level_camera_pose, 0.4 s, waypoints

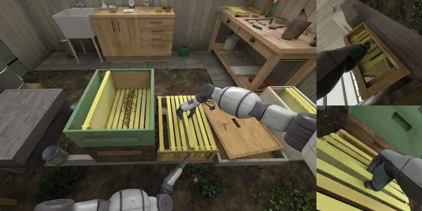R 197 736 542, 0 100 0, -100 0 -1, 35, tips 21 31 153, 30 86 155, 5 87 154. L 70 828 288, -28 3 96, -96 -8 -27, 35, tips 72 -128 92, 37 -177 120, 4 -190 125. Base. Head 0 49. Camera 1420, 0 75 66, 100 0 0
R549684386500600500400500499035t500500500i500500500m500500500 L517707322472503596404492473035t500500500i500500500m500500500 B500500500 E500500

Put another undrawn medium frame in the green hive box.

R550686385500600500400500498023t500504500i500493500m500491500 L517706324467503594406493467021m496509510
